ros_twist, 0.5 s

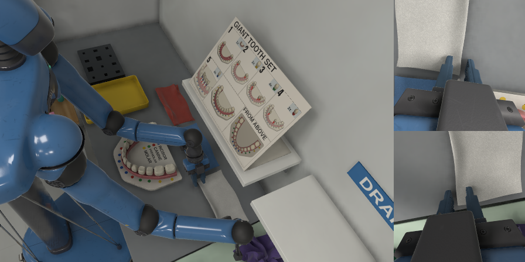R 536 -389 23, 3 39 -92, 100 3 5, 26. L 527 -176 23, 6 -39 -92, -100 -3 -5, 26. Base. Camera 163 -695 1252, 30 50 -81, 92 -38 10

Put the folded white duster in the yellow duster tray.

right_twist: {linear: {x: -0.001, y: -0.001, z: -0.012}, angular: {x: 0.00, y: 0.02, z: 0.00}}
right_gripper: {position: 0.026}
left_twist: {linear: {x: 0.000, y: 0.000, z: -0.012}, angular: {x: 0.06, y: 0.02, z: 0.00}}
left_gripper: {position: 0.026}
cmd_vel: {linear: {x: 0.000, y: 0.000}, angular: {z: 0.000}}
